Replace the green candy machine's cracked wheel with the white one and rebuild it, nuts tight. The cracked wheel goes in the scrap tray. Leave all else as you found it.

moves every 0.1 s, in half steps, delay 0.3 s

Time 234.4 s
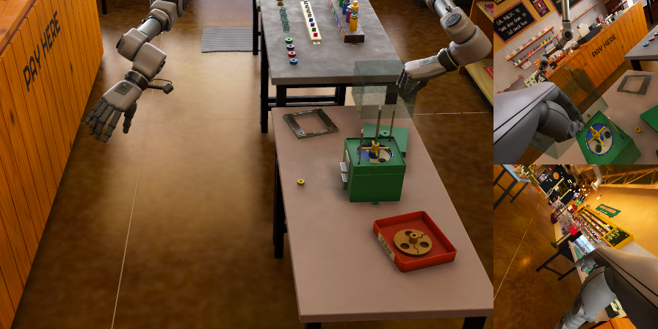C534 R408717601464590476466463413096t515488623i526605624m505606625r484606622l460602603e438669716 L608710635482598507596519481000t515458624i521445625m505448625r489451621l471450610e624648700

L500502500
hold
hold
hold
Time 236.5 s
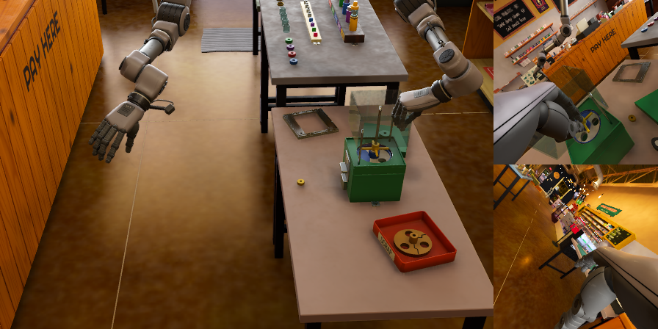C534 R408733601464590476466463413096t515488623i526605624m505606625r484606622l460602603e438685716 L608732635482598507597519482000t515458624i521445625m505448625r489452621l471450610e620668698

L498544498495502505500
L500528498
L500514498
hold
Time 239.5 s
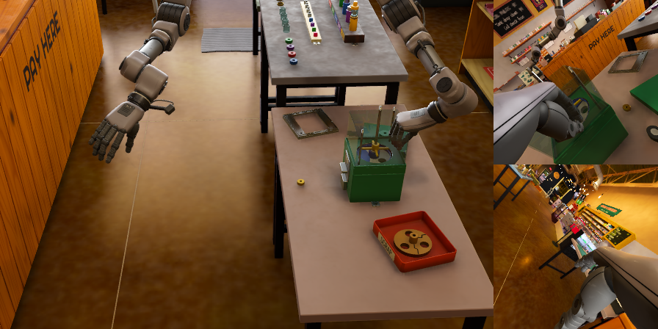C534 R408733601465590476466463413096t515488623i526605624m505606625r484606622l460602603e438685716 L608748635482598506596519481000t515458624i521445625m505448625r489452621l471450610e609671689

Lm500499500r500499500l500498500
Lt500504500i500496500m500495500r500495500l499495500
Lt499509500i501491500m500492500r499491500l497487500
Lt500512500i501489500m500489500r499487500l497487500
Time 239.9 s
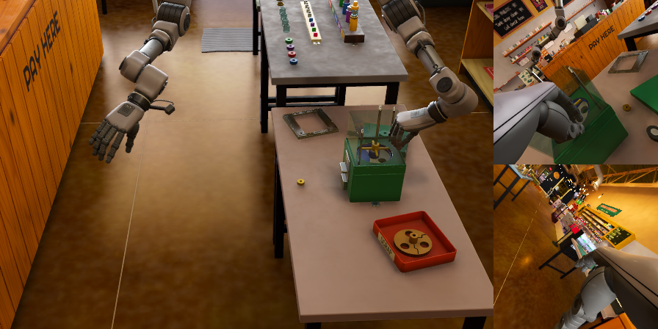C534 R408733601464590476466463413096t515488623i526605624m505606625r484606622l460602603e438685716 L608748635482598506596519481001t515461624i521443625m505447625r489450621l471449610e609671689

Lt500508500i501493500
Li500498500r499492500l499496500
Li500502500
hold
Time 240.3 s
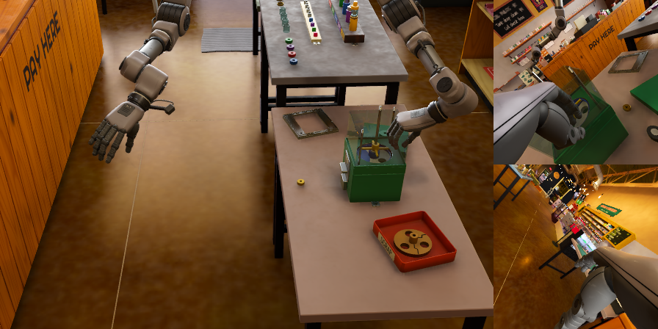C534 R408733601464590476466463413096t515488623i526605624m505606625r484606622l460602603e438685716 L608748635482598506596519481017t515469624i522435625m505438625r488441621l469437610e609671689

hold
hold
R500496500 L500496500
R500482500e500484500 L500484500e498484500
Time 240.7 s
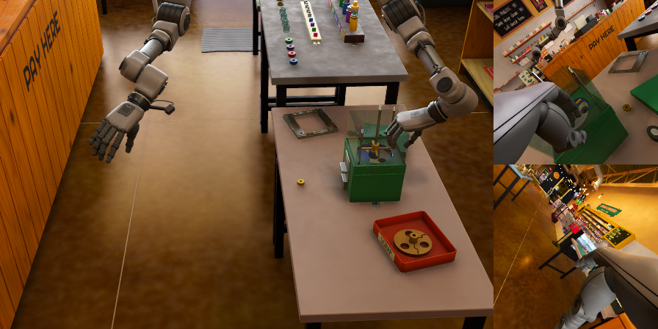C534 R408733601464590476466463413096t515488623i526605624m505606625r484606622l460602603e438685716 L608748635482598506596519481024t515473624i522434625m505434625r487433621l468433610e609671689

R500466500e500466500 L500466500e498466500
R500454500e500458500 L498452498e503458505
R500448500e500458502 L500448500e507458509
R500456502e500460500 L500454502e503460505
R500460500e500458500 L500460500e500460500
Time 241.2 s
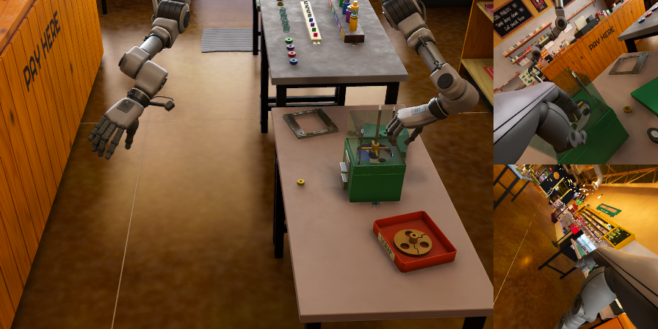C534 R408729601464590476466463413096t515488623i526605624m505606625r484606622l460602603e438682716 L608744635482598506596519481024t515473624i522434625m505434625r487433621l468433610e609667689

R500470500e500460498 L500470500e491460491
R500484500e500472498 L500486500e490472488
hold
hold
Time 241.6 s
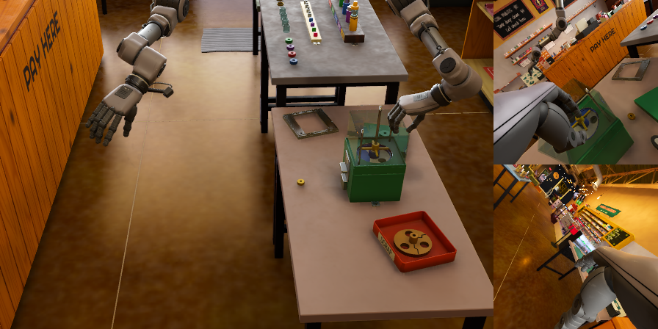C534 R408719601464590476466463413096t515488623i526605624m505606625r484606622l460602603e437673716 L608734635482598506596519481024t515473624i522434625m505434625r487433621l468433610e610658690

hold
L500498500
R500500500 L500498500
L500492500
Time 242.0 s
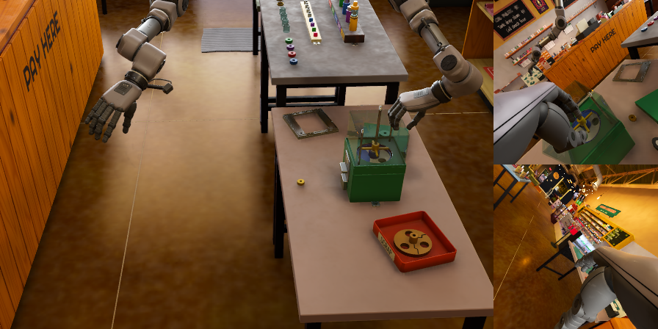C534 R408717601465590476466463413096t515488623i526605624m505606625r484606622l460602603e438669716 L608732635482598506596519481024t515473624i522434625m505434625r487433621l468433610e609655689

L500480500
L502460500
L502442500
L500434500
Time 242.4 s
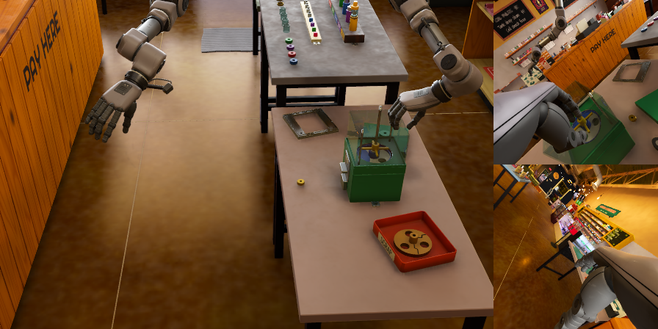C534 R408717601464590476466463413096t515488623i526605624m505606625r484606622l460602603e438669716 L608731635482598506596519481024t515473624i522434625m505434625r487433621l468433610e609655690

L500436500
L500452500
L498470500
L498486500
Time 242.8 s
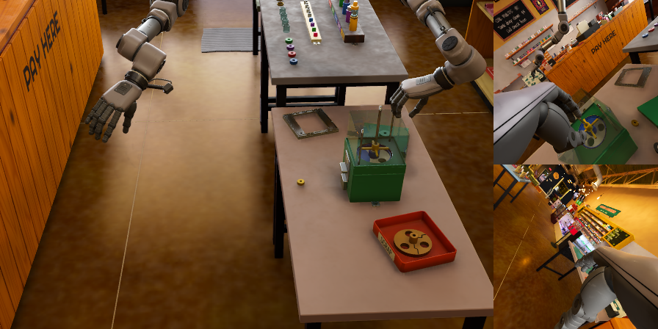C534 R408717601465590476466463413096t515488623i526605624m505606625r484606622l460602603e438669716 L608720635482598506596518481024t515473624i522434625m505434625r487433621l468433610e617653697

hold
hold
hold
Lt500503501i500495501m500498500r500501500
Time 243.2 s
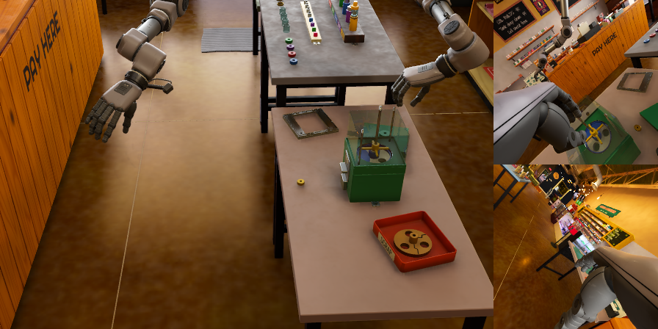C534 R408717601465590476466463413096t515488623i526605624m505606625r484606622l460602603e438669716 L608713635482598506596519481024t515473624i522434625m505434625r487433621l468433610e622650699

Lt500514503i502483503m500489502r501511494l501503499
Lt500528501i503470501m500475502r502522479l504520489
Lt500533498i503470498m500467500r501525459l505528472
Lt500525496i502480497m500472498r500514455l504522457
Lt500513497i501490498l501509467
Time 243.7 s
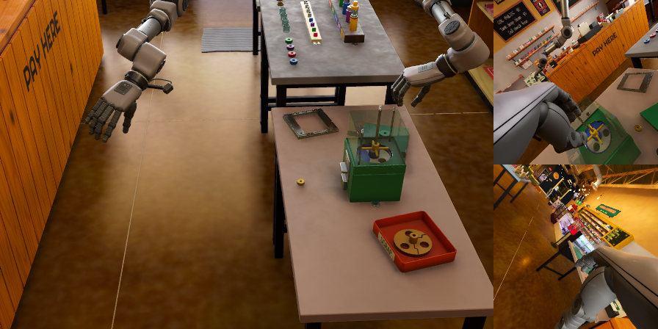C534 R408717601464590476466463413096t515488623i526605624m505606625r484606622l460602603e438669716 L608713635482598506596519481034t515478626i523427627m505430626r488437620l468434609e622650699

Lr500500490l500501483
Lr500499496l500500495
Ll500499496
hold
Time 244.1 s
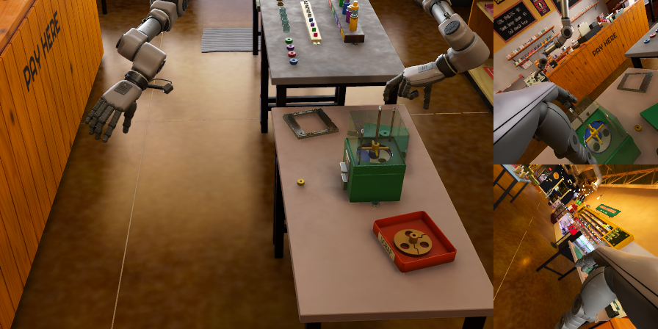C534 R408717601465590476466463413096t515488623i526605624m505606625r484606622l460602603e438669716 L608713635482598506596519481096t515511623i526395625m505395626r489460570l473463567e622650699

L500498502t500494502i500501501m500502500
L496496510t500490502i500505501m500505500
L490494525500498498500t500488501i499508500m500508500
L478502551500494498500t500489500i499509500m500510500
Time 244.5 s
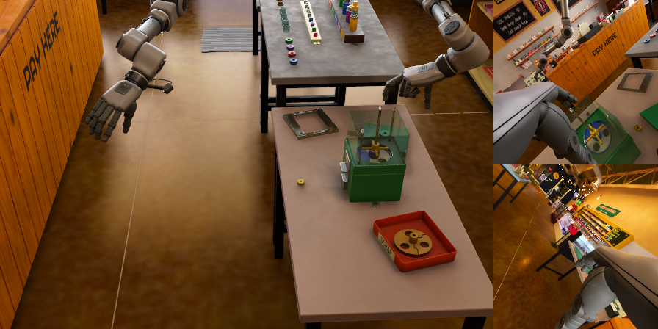C534 R408717601465590476466463413096t515488623i526605624m505606625r484606622l460602603e438669716 L608713635482598506596519481096t515513623i526396625m505393625r489460566l473463560e622650699

L466516578498492498500t500491500i499509500m500510500
L458528591498492498500t500491500i499509500m500510500
R500500500 L455534594500490498500t500490500i499510500m500510500
L455538596500486498500t500489500i499510500m500511500
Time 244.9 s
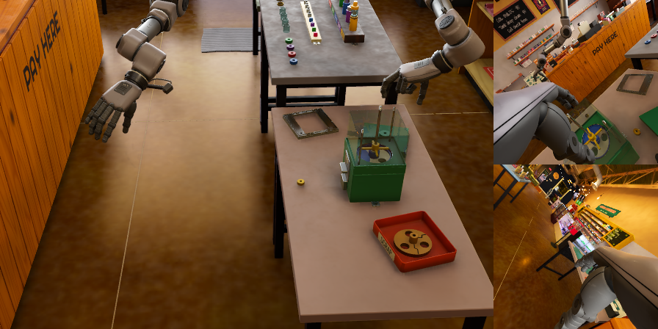C534 R408717601465590476466463413096t515488623i526605624m505606625r484606622l460602603e438669716 L606712641483598506597518483080t515499625i525405626m505402625r489460566l473462560e627648707

L457540597499486496500t500497500i500505500m500511500
L457544595499486496500t500498500i500504500m500505500
L457546595499484496500t500502500i500500499m500501500
L457548593499484496500t501491499i500505499m500504499r500500499l500500499
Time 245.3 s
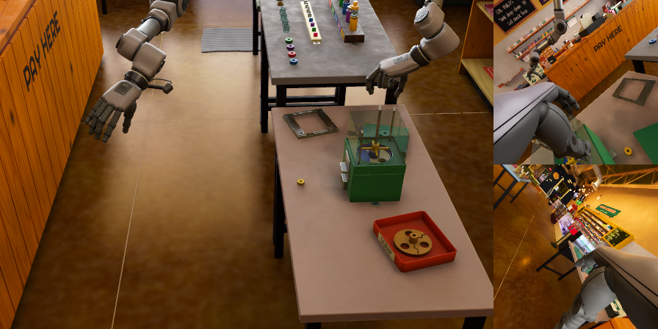C534 R408717601465590476466463413096t515488623i526605624m505606625r484606622l460602603e437669716 L596719661486599504598515491055t515487625i524418626m505416625r489460566l473462560e638639725

L458548589499484496500t500500499i500501500m500502500r500501500l500500499
L458552589499484494500t500499500i500502501l500500501
L458556591499484494500r500500501l500500501
L458558587499484494500i500501500
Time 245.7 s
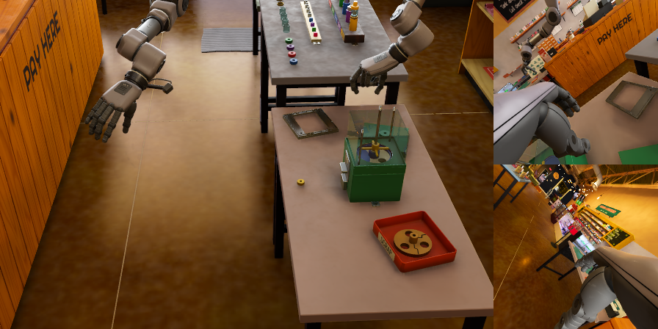C534 R408717601465590476466463413096t515488623i526605624m505606625r484606622l460602603e438669716 L587729682489599502599511502048t515484625i523421625m505422625r489460565l473462559e639636739

L461560583501486494500
L461564583501486494500
L463566579501486494500
L466574576501486494500
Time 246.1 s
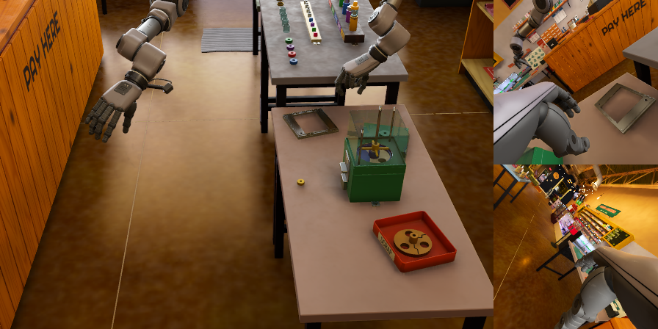C534 R408717601465590476466463413096t515488623i526605624m505606625r484606622l460602603e438669716 L578741701493600500599507514045t515484625i523423626m505423625r489460566l473462560e627646762

L467578570501488496500
L471580558501490496500
L479584547501492496500
L488566526500494498500
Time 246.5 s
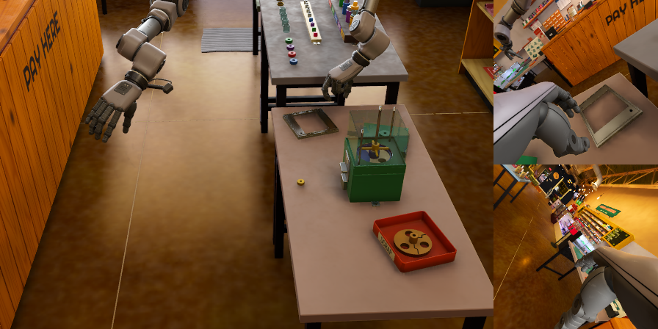C534 R408717601465590476466463413096t515488623i526605624m505606625r484606622l460602603e438669716 L570759721498600500597502526045t515484625i523423625m505423625r489460566l473462560e601655782

L494544511
L500522502
hold
hold
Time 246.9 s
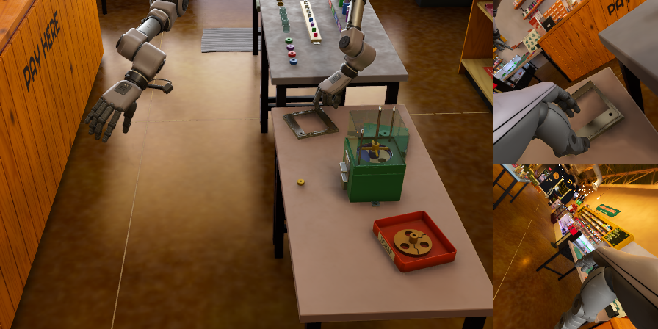C534 R408717601464590476466463413096t515488623i526605624m505606625r484606622l460602603e438669716 L566773729500600500595500531045t515484625i523423625m505423625r489460566l473462560e592660781

hold
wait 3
L500510500
L500522500498500498500
L498530498
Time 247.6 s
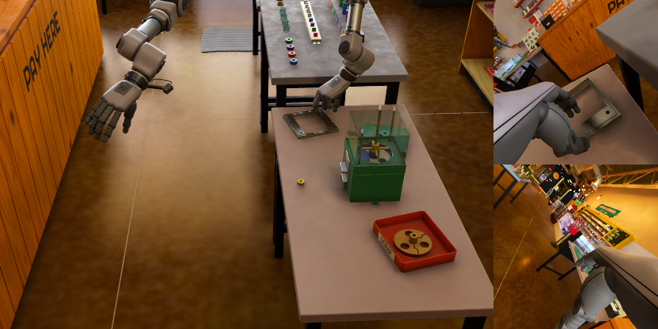C534 R408717601465590476466463413096t515488623i526605624m505606625r484606622l460602603e438669716 L566776729500600500595500531045t515484625i523423625m505423625r489460566l473462560e591661780

L498532498500498500500t500498500i500502500m500502500
L500526498t500495500i499505500m500506500
L502518500t500491500i499508500m500509500
Lt500489500i499510500m500510500
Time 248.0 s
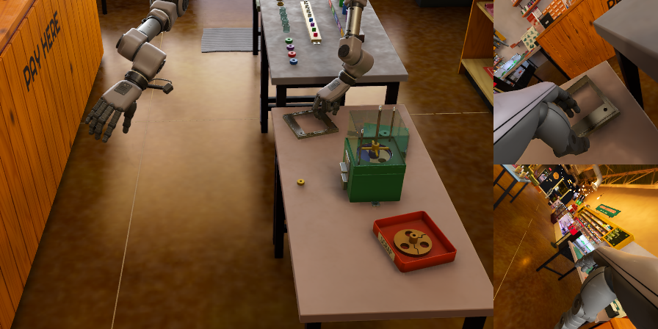C534 R408717601464590476466463413096t515488623i526605624m505606625r484606622l460602603e438669716 L565780729501600500595500531045t515484625i523423625m505423625r489460566l473462560e589664777

L500502500t500489500i499511500m500510500
Lt500496500i500503500m500500499
Lt501487496i500505498m500506497r500500499l500500499
Lt503473490i499511495m500511494r500500497l500500497
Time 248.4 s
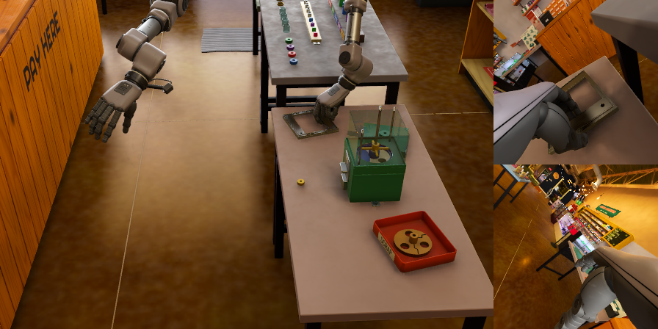C534 R408717601464590476466463413096t515488623i526605624m505606625r484606622l460602603e438669716 L565784729500600500595500532029t515475625i522431626m505431626r489460566l473462560e588666774

Lt504465485i499518494m500517493
Lr500500497l500500497
Li498519494m500518493r500500497
Lr500500497l500500498
Lr500500497l500500498
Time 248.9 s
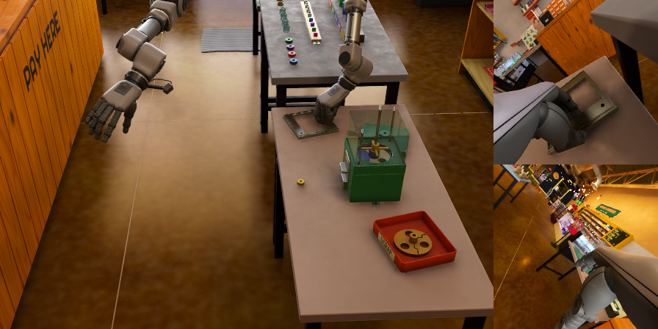C534 R408717601464590476466463413096t515488623i526605624m505606625r484606622l460602603e438669716 L565785729500600500595500532024t515472624i522433625m505433625r489460564l473462557e588666774

hold
Lr500499497l500499498
L500498500
L500484500
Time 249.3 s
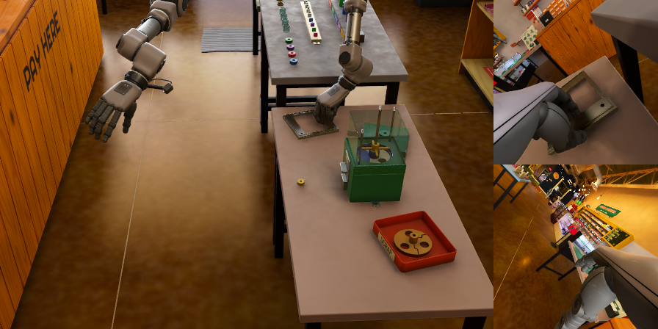C534 R408717601464590476466463413096t515488623i526605624m505606625r484606622l460602603e438669716 L565784729500600500595500532024t515472624i522433625m505433625r489460560l473462554e588666774

L500466500r500499499l500499498
L501438496500502500500
L500414486500504500500
L502400474500504500500r500499499l500499499
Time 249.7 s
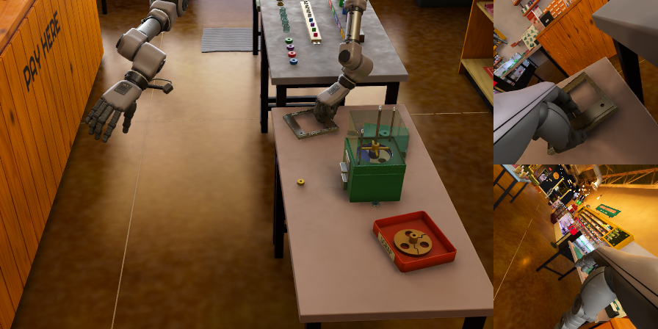C534 R408717601464590476466463413096t515488623i526605624m505606625r484606622l460602603e438669716 L565782729500600500595500532024t515472624i522433626m505433625r488459557l473461553e589665775

L502396462500504502500
L502402450500506502500
L501410439500506502500
L504414432500506502500
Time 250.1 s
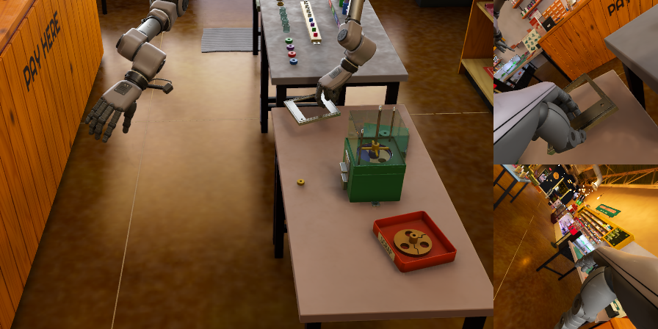C534 R408717601465590476466463413096t515488623i526605624m505606625r484606622l460602603e438669716 L566760724501600500596499529024t515472624i522433626m505433626r488457556l472460551e596655785

L507420426498506500500
L511422419498506500500
L513428419500506502500
L517432416500508502500
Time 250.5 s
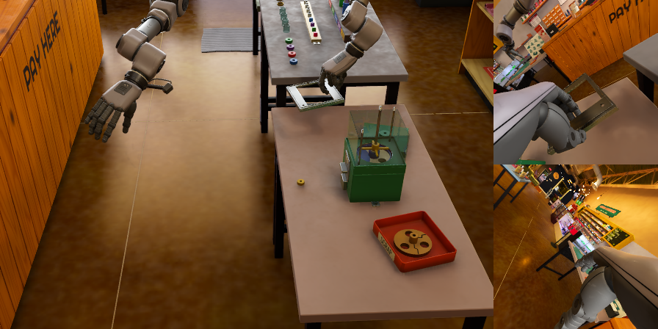C534 R408717601464590476466463413096t515488623i526605624m505606625r484606622l460602603e438669716 L567743712501600500597499525024t515472624i522433626m505433626r488457556l472460550e604652782

L521436414500508502500
L524440413500508502500
L530444410500506502500
L536448408500506502500
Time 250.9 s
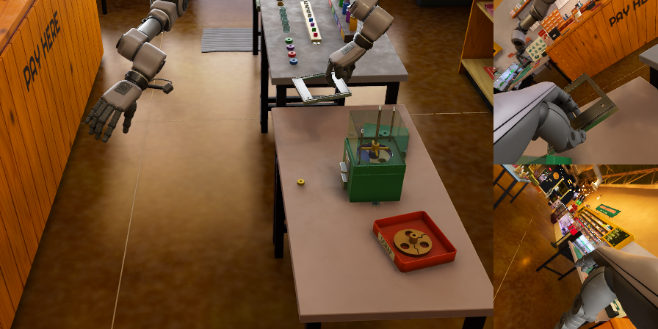C534 R408717601464590476466463413096t515488623i526605624m505606625r484606622l460602603e438669716 L570728693501600500598499520024t515472624i522433626m505433626r488457556l472460550e621650767

L541452407500508500500
L546458410500508500500
L551462409498506502500
L558470412498506502500
